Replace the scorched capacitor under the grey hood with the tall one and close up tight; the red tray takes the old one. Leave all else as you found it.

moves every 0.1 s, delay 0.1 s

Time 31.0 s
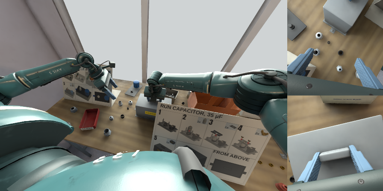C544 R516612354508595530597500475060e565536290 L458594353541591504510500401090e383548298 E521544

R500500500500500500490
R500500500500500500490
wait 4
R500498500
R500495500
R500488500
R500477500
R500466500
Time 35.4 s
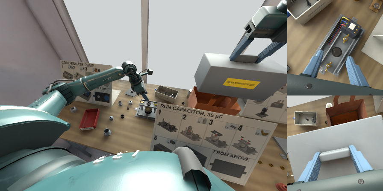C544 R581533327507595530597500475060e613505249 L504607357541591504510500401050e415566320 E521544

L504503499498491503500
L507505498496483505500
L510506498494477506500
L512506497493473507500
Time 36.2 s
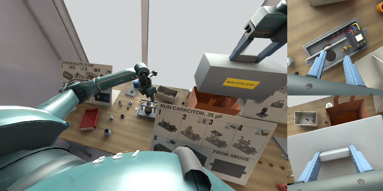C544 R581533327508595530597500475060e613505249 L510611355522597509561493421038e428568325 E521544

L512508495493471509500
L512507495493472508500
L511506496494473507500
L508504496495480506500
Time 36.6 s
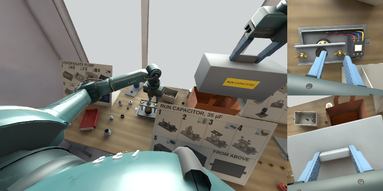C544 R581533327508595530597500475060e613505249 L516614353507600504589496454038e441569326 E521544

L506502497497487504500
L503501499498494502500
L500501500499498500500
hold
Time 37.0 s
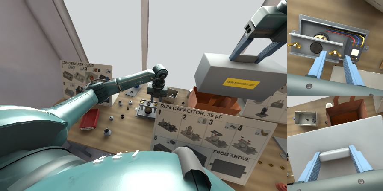C544 R581533327507595530597500475060e613505249 L518615352500600500597500475038e448569326 E521544

hold
hold
L500506500
L500512500
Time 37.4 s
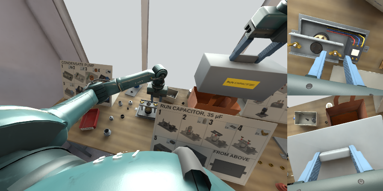C544 R581533327507595530597500475060e613505249 L518615352500600500597500475038e448569326 E521544

L501511499
L501506499
L500502500
hold
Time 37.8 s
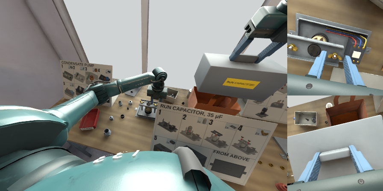C544 R581533327507595530597500475060e613505249 L518619352500600500597500475038e448571326 E521544

hold
L500500500501499500462
hold
L500500500500500500500
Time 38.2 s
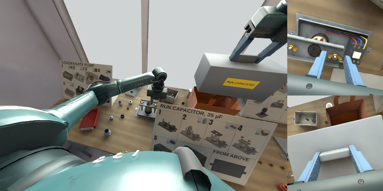C544 R581533327507595530597500475060e613505249 L518619352500600500597500475037e448571326 E521544

hold
L500500500500497500500
L500500500500477500500
L500500500500456500500
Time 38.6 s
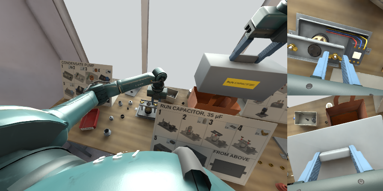C544 R581533327507595530597500475060e613505249 L518619352500600500597500477028e448571326 E521544

L500500500499445500500
L500500500499443500500
L500500500500443500500
L500500500500444500500e506513493
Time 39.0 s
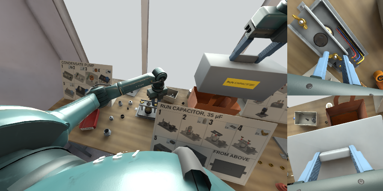C544 R581533327507595530597500475060e613505249 L518619352500600500588500547028e449574324 E521544

L500500500500443500500
L500500500499447500515
L500500500499466500510
L500501500500487500500
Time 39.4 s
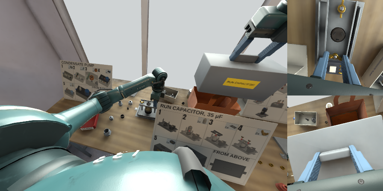C544 R581533327507595530597500475060e613505249 L518619352500600500527500596031e452579321 E521544

hold
L498500500
L492499502
L487499504
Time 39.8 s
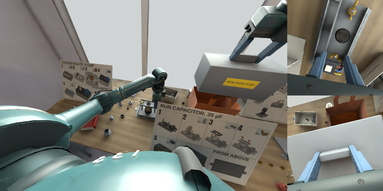C544 R581533327507595530597500475059e613505249 L518619352500600500516500599038e452580321 E521544

L490499507
L497500508
L507500504500502500500
L514500498500503500500
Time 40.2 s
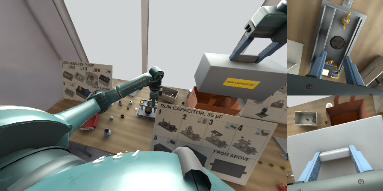C544 R581533327507595530597500475059e613505249 L515619355500600500516500599038e449579321 E521544

L518499495500503500500
L521499496500504499500
L518499503500504499500
L513500510500503500500
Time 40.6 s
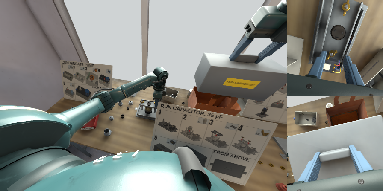C544 R581533327508595530597500475059e613505249 L521619354500600500521500598038e455578321 E521544

L507500516501503500500
L501500518501503500500
L493500515500503500500
L487500509500504500500
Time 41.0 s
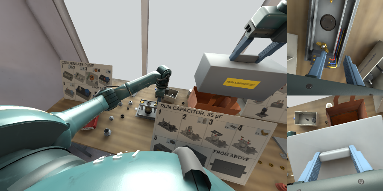C544 R581533327507595530597500475059e613505249 L524619359499600500525500597038e460575323 E521544

L483499505500504500500
L482500503501503500500
R500499500 L483500496500503500500
L488500488500504500500
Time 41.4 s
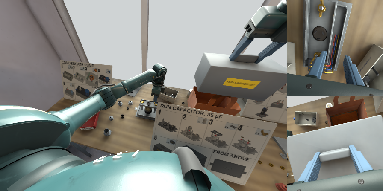C544 R581533327507595530597500475059e613505249 L518619362500600500530500595038e455575323 E521544

L495500483500504500500
L501500482500504501500
L508500485499504501500
L514500490499504500500
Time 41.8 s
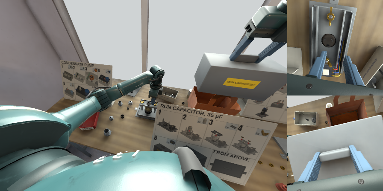C544 R582533327507595530597500475059e613505249 L516619356500600501535499594038e450577322 E521544

L518500493500503500500
L520499495500503500500
L516499504500503500500
L512500512500504499500
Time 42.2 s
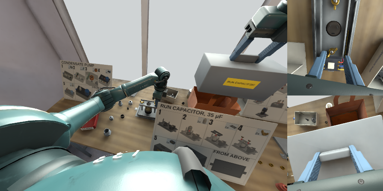C544 R582533327507595530597500475059e613505249 L522619353499600500540500592038e455577322 E521544

L505500516500504499500
L499500517500503500500
L492500514501503500500
L488499510501503500500
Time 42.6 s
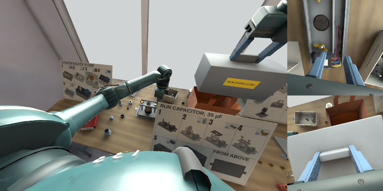C544 R582533327507595530597500475059e613505249 L525619358500600499545501590038e460574323 E521544

L484499507501503500500
L483500505500503500500
L489501501500503500500
L495500500
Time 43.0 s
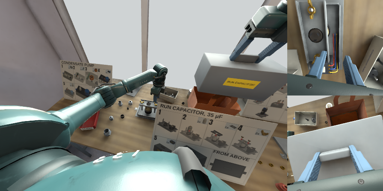C544 R582533327507595530597500475059e613505249 L520619362500600500548500587038e455573324 E521544

hold
hold
L495500493500501500500
L492500486500503500500
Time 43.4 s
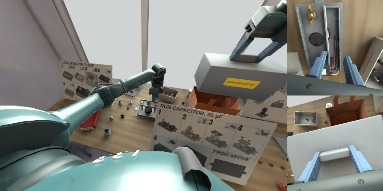C544 R582533327507595530597500475059e613505249 L518619362500600500550500587038e454574324 E521544

L497500482499504500500
L503500482499503500500
L510500485500503500500
L514500488500504500500
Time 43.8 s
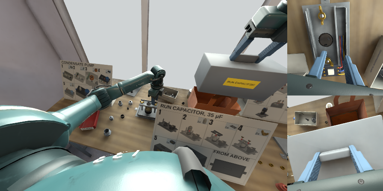C544 R582533327507595530597500475059e613505249 L517619356500600500553500585038e451576323 E521544

L518499492500504500500
L518499497500503500500
L515500505500503500500
L512500512500504500500
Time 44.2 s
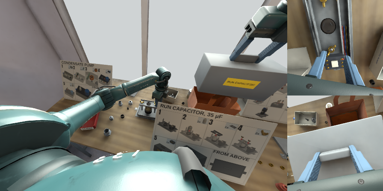C544 R582533327507595530597500475059e613505249 L524619352500600500557500582038e456576323 E521544

L504499516500504500500
L496499517500503500500
L490500514501503500500
L488500511501503500500
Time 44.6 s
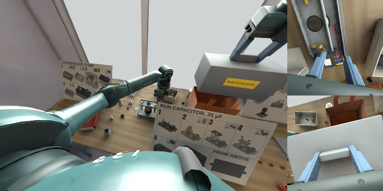C544 R581533327507595530597500475059e613505249 L526618358500600500562501579038e460572324 E521544

L484500507500503500500
L482500502500504500500
L485500493500504500500e483508498
Re499497498 L488500486500504500500
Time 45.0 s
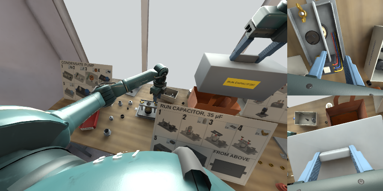C544 R582533327507595530597500475059e613505249 L520618361500600500565500576038e455572324 E521544

L496500483500503501500
L505500483500503500500
L511500484499504500500
L514500486499504500500
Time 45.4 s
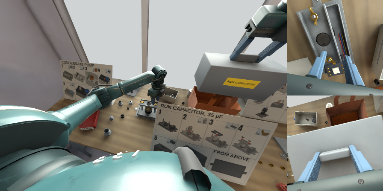C544 R582532327507595530597500475059e613504249 L518618355500600501569499572038e451575323 E521544

L517500492500504500500
L517500499500503500500
L516499507500503500500
L512499512500503500500
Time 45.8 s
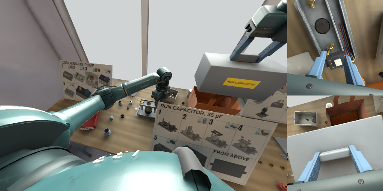C544 R582533327508595530597500475059e613504249 L524618352500600500573500568038e456575323 E521544

L505499515500503499500
L496500516500504499500
L490500515500504499500
L487500514501503500500
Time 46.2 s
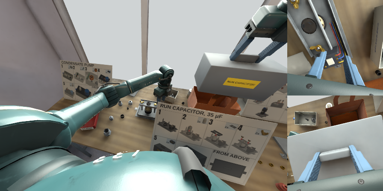C544 R582533327507595530597500475059e613504249 L527618357500600499576500565038e460572324 E521544

L485500507501503500500
L484500498501504500500
L485500491500504501500
L487500486500503501500
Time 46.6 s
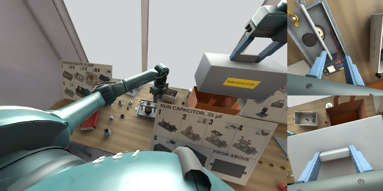C544 R582533327507595530597500475059e613504249 L521618360501600500579499561037e455572325 E521544

L492501481
L498501481
L501501488
L501501495
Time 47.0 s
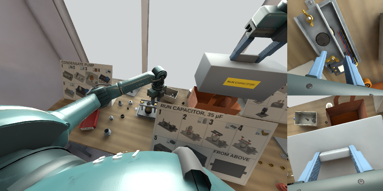C544 R582533327507595530597500475059e613504249 L518618353500600501581500559038e450575324 E521544

L500500499
hold
L500499500500498500500
L500499500500484500500
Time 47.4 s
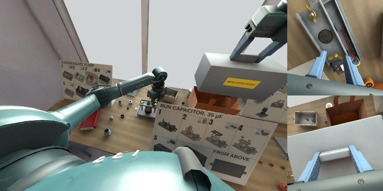C544 R582533327507595530597500475059e613504249 L518618352500600500581500559038e450575324 E521544

L501500500499471500500
L501501500499477500500
L500500500500490500462
hold
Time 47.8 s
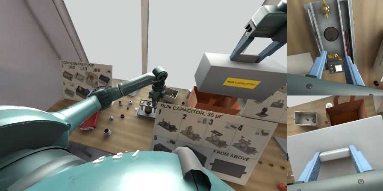C544 R582533327507595530597500475059e613504249 L518618352500600500560500580038e451576323 E521544

hold
hold
L500500500500497500500
L500500500500481500500
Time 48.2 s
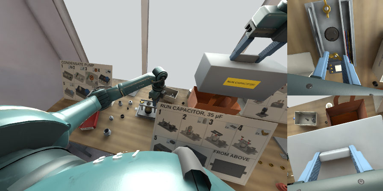C544 R582533327507595530597500475059e613504249 L518618352500600500560500580028e450576323 E521544

L500500500500467500500
L500498500500473500500
L500494500
L500489500
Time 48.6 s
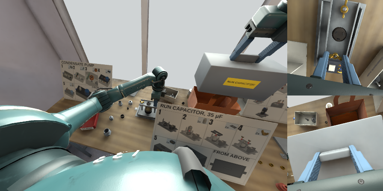C544 R582533327507595530597500475059e613504249 L518618352500600500529500596028e451578322 E521544

L500487500
L500488499
L500492499
L500496500
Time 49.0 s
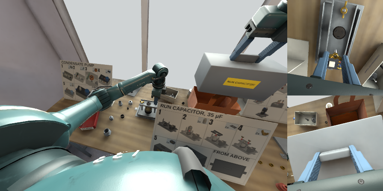C544 R582533327507595530597500475059e613504249 L518613352500600500529500596028e452576323 E521544

hold
hold
hold
L496500497500503500500e493498501
L491500493500506500500e485496502
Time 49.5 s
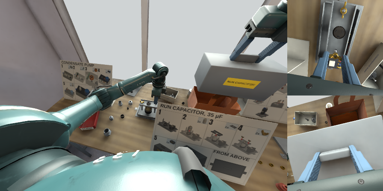C544 R582533327507595530597500475059e613504249 L518612352500600500529500596028e452576323 E521544

L484499488500511500500e475492504
L479499484500516500500e469489505
L476500482500519500500e467491502
L475500482499519500500e469495498
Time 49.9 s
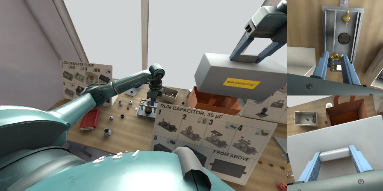C544 R582533327507595530597500475059e613504249 L512612347500600501544499590028e442573325 E521544

L475500481499518500500e469492498
L475500481500518500500e469490498
L475500481500519500500e470492496
L475501481499519500500
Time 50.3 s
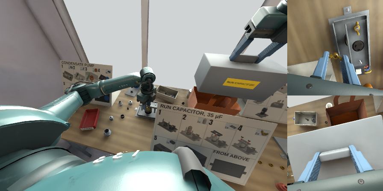C544 R582533327507595530597500475059e613504249 L502612339500600501567499575028e429570324 E521544

L476503483499519501500
L479507485500519501500
L484515488500519500500
L488523491500519500500
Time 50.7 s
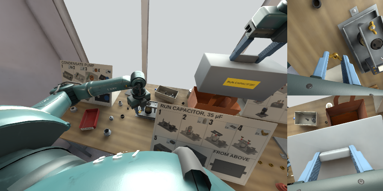C544 R582533327507595530597500475059e613504249 L492614332500600500585500553028e418568321 E521544

L491527494500519500500
L493528495500518500500
L493530494500519500500
L493530494500519500500
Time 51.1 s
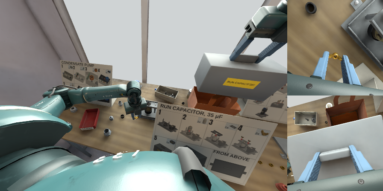C544 R582533327507595530597500475059e613504249 L488624329500600500596500528028e413570318 E521544

L494527496501516500500
L495524497501513500500
L496519497500508500500
L498514499500504500500
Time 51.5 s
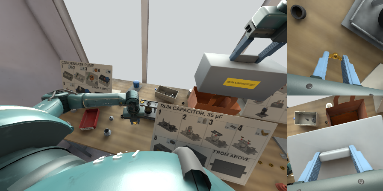C544 R582533327507595530597500475059e613504249 L485636327500600500600500504028e412573315 E521544

L500509500
L500506500
hold
L500504500
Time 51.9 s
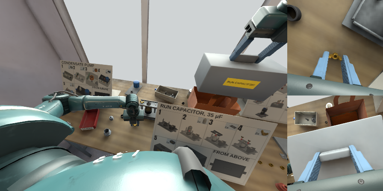C544 R582533327507595530597500475059e613504249 L485640327500600500600500500028e412574315 E521544

hold
hold
L500504499500500499515
L500504499500500499512
L500502500500500500500
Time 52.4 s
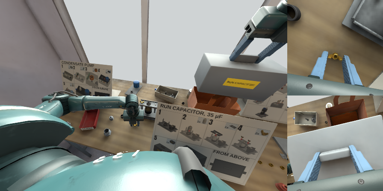C544 R582533327507595530597500475059e613504249 L485641327500600500600500500037e411574314 E521544

hold
L500495500
L500488501
L501476503500503500500
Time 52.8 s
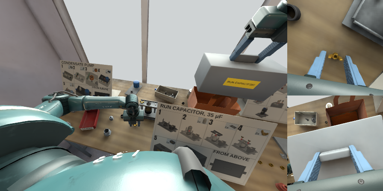C544 R582533327507595530597500475059e613504249 L485640327500600500600500500040e411574314 E521544

L503462507500509500503
L505453512500514500500
L506451516500517500500
L508460523500519500500
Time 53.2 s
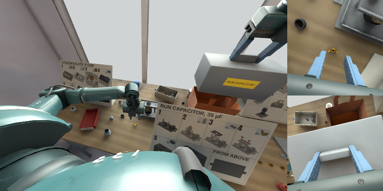C544 R582533327507595530597500475059e613504249 L486623330500600500599500485040e412569317 E521544

L512474534500519500503
L516487544500519500495
L518496549500519500500
L515502543500516500500
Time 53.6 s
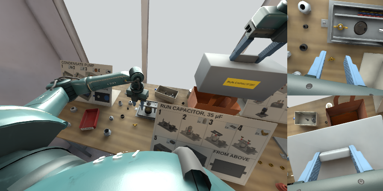C544 R582533327508595530597500475059e613504249 L492614346500600500591500459038e418563323 E521544

L511504532501512500500
L506504518501508500500
L503503508
hold
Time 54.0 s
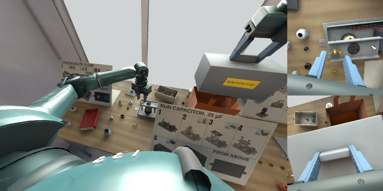C544 R582533327507595530597500475059e613504249 L496615357500600499583500444038e427562326 E521544

hold
hold
hold
L489501495
L480504492
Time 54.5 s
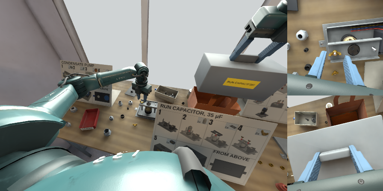C544 R582533327507595530597500475059e613504249 L496615357500600500583500444038e428562326 E521544

L484509494
L495511499
L505509504500498500500
L511504508500496500500
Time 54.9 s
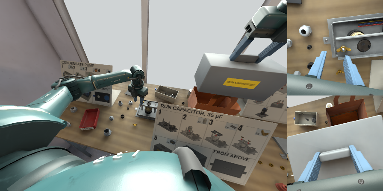C544 R582533327507595530597500475059e613504249 L491619356500600500583500445038e422563324 E521544

L511500510500495500500
L508499512500495500500
L504499515500495500500
L500500516500495500500
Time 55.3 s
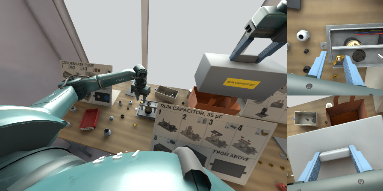C544 R582533327508595530597500475059e613504249 L495619360500600500587500451038e427564326 E521544

L492499514501495500500
L485499510501495500500
L481499502501495500500
L482500494500495500500
